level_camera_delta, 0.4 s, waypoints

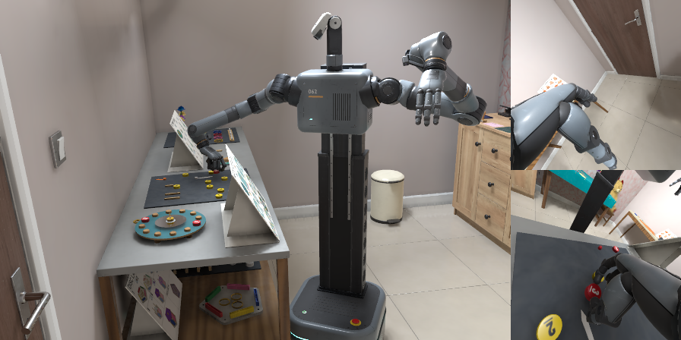R -234 697 2210, 0 100 1, 78 1 -62, 13, tips 16 25 109, 26 65 109, 6 43 68, -13 40 60. L 483 284 1338, 0 100 0, 40 0 92, 96, tips 17 13 122, 29 -106 123, 6 -107 125, -18 -107 121. Base. Camera 736, -2 30 95, 100 5 0

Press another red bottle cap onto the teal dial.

R450490390499529500487t503520491i498481489m500501496r500502496 L499499500 B500500500
